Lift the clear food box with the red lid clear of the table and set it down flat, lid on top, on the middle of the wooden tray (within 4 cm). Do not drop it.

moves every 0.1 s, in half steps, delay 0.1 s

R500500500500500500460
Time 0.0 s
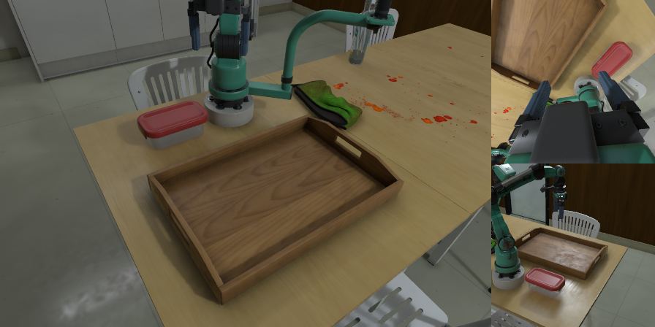C542 R485556390500600500402500519076

R495504505500504500460
R485510514500508500460
R469520526500518500460
R456534540500528500478
R448546548500534500500
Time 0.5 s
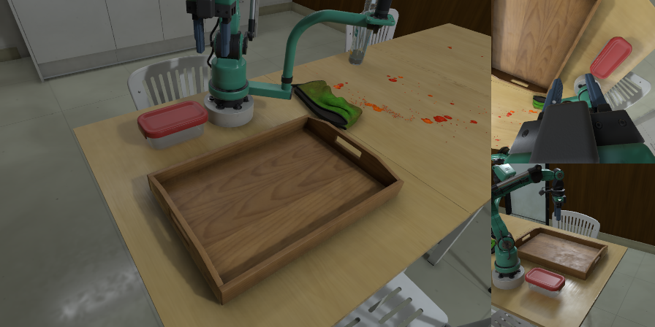C542 R480559394500600500404500528034

R448554548500536500500
R450564548502538500500
R451570545502538500500
R456576540500538502500
R463578532500536502500
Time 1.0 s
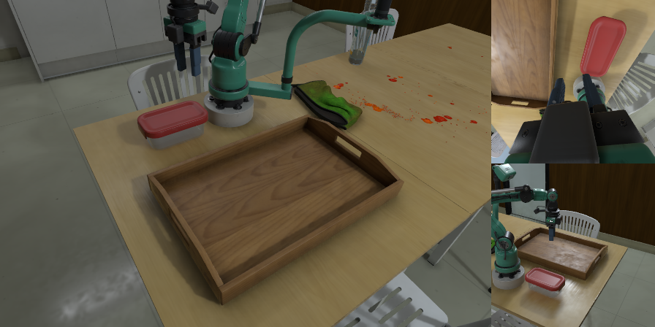C542 R467576406501600500419501559028

R469578526500536500500
R478572520500532500500
R485558514500524500500
R494536508502516500500
R497520503
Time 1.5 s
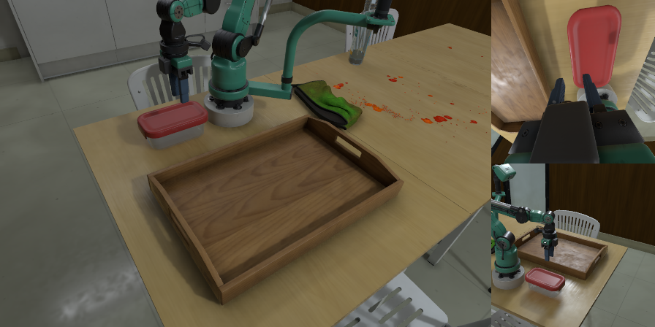C542 R460594412500600500439500579028

hold
hold
R500502500500502500500
R495520497500506500500
R490542494500508500500
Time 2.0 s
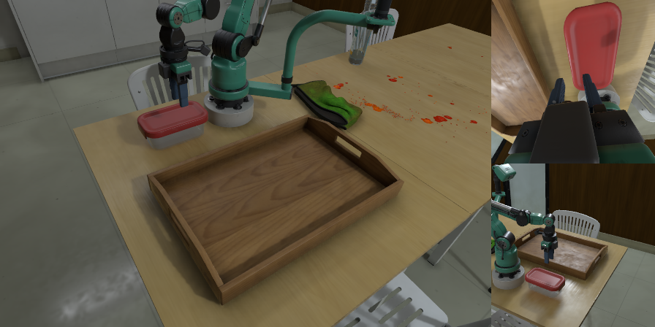C542 R460598412500600500442500582028

R490560494500506500500
R493568496
R498552499
R500530500
R500514500
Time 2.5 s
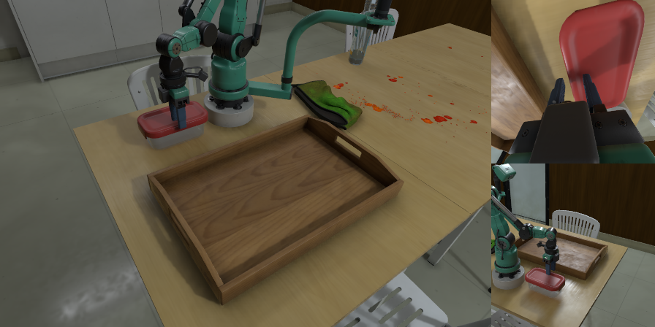C542 R458611411500600500444500583028

hold
R500504500498500500500
hold
hold
R500504500500500500472
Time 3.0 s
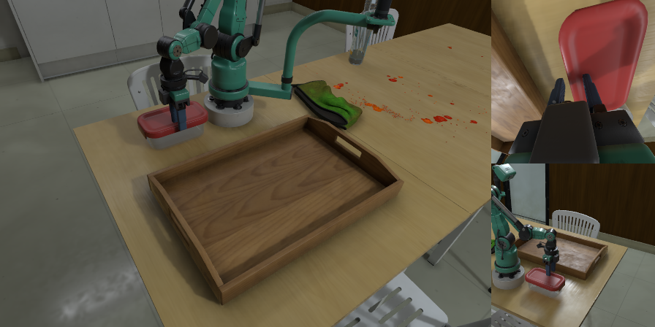C542 R458612411500600500444500583028

hold
R500502500
hold
hold
hold
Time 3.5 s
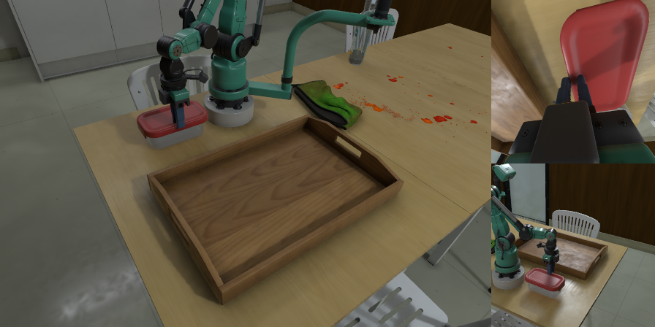C542 R458612411500600501444499583011

hold
R500494500
R500482500
R501458498
R503438497
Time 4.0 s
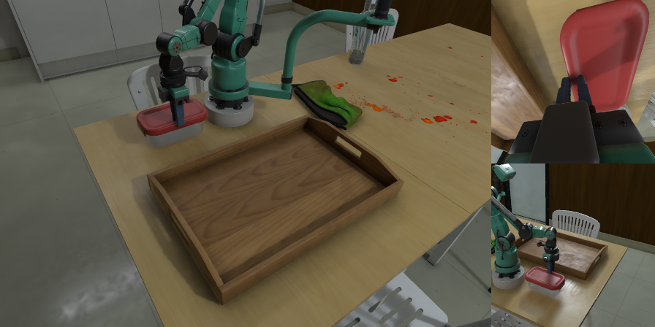C542 R458609411500600500444500583011

R508430492
R513432486
R515448484
R513470486
R508488492
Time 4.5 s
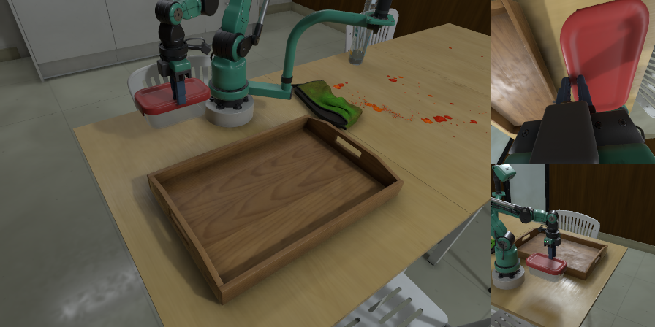C542 R461593408500600500444500583011

hold
hold
hold
R510496491
R524494480
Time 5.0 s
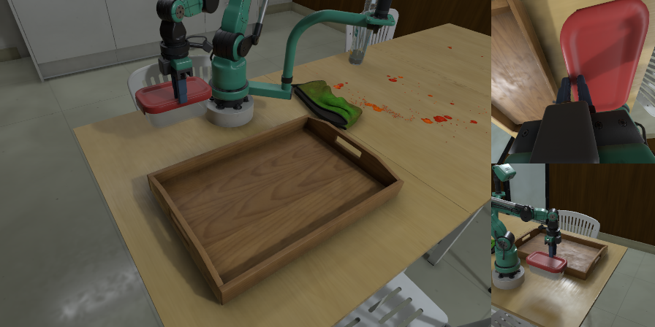C542 R462592407500600500444500583011

R543494465
R560494450
R576494440
R582496434
R584498434
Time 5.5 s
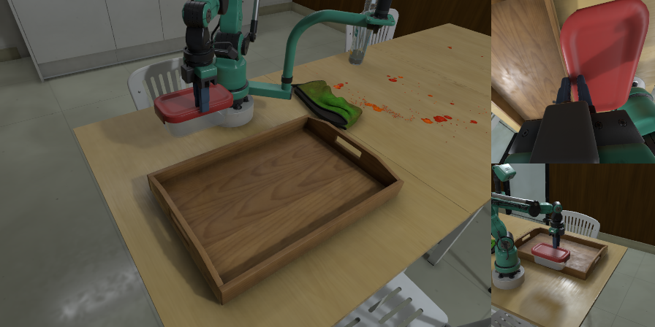C542 R479590393500600500444500583011

R586500433
R586504433
R588506433
R587508435
R587512435
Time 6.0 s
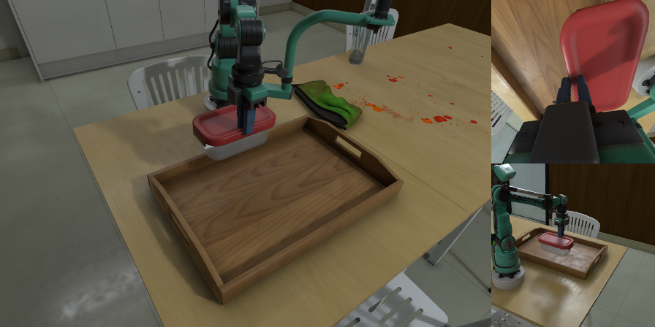C542 R500591378500600500444500583011

R583524438
R578538441
R559552454
R538560472
R519554485
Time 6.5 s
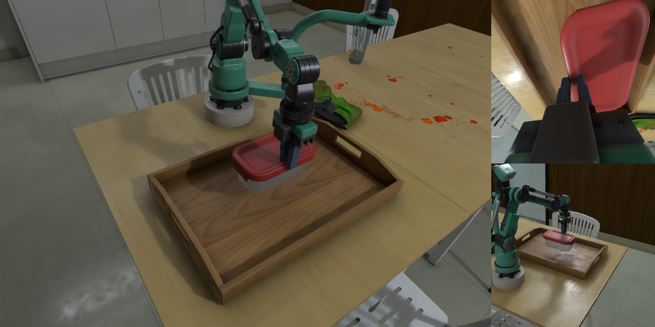C542 R520601364500600500444500583011

R507540494
R502526500
R500518500
hold
hold
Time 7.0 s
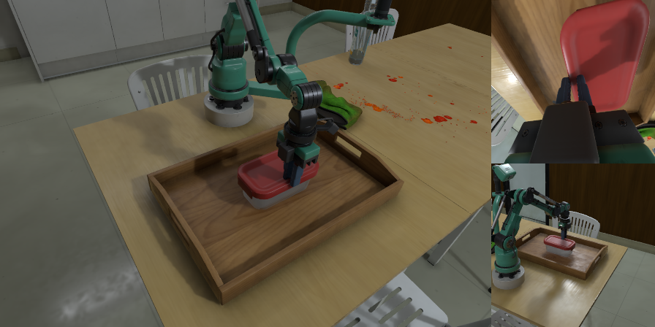C542 R521609362500600500444500583011

R498502500500500500535
R498500500
R498498500
R500498500
hold
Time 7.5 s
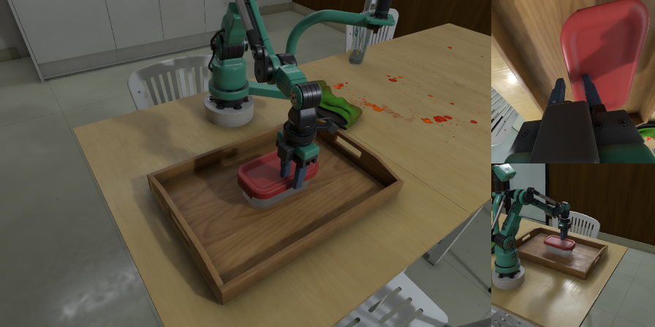C542 R521609362500600500444500583045

R500498500
R500484500
R499466502
R498442507
R497420511
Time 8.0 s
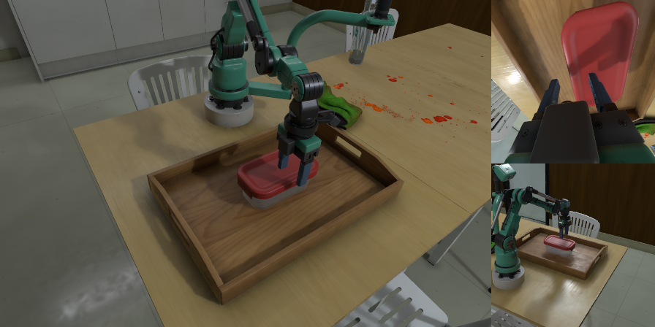C542 R521604363500600500444500583046

R492414518
R491426523
R491446521
R494466516
R498484509
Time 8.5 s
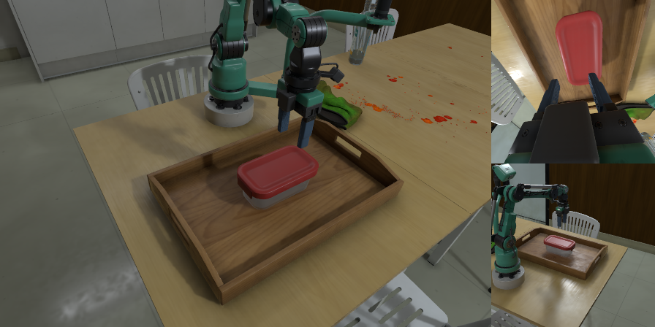C542 R519585368500600500444500583046

hold
hold
hold
hold
hold
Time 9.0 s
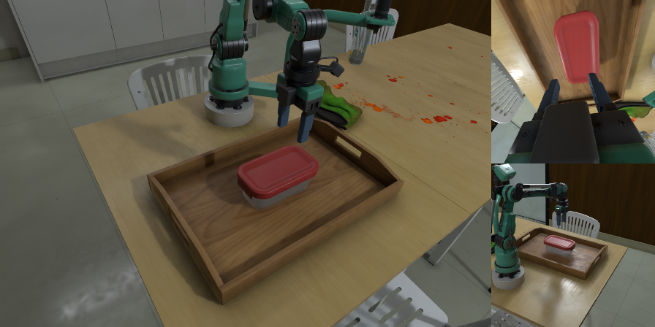C542 R519584368500600500444500583046

hold
hold
hold
hold
hold
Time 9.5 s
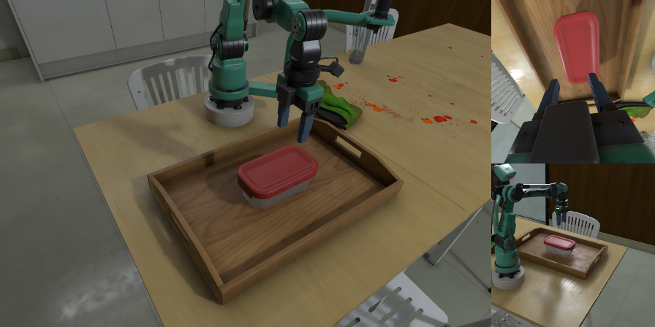C542 R519584368500600500444500583046

hold
hold
hold
hold
hold
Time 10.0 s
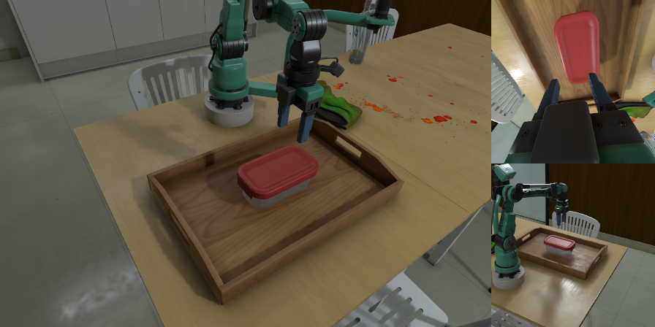C542 R519584368500600500444500583046

done
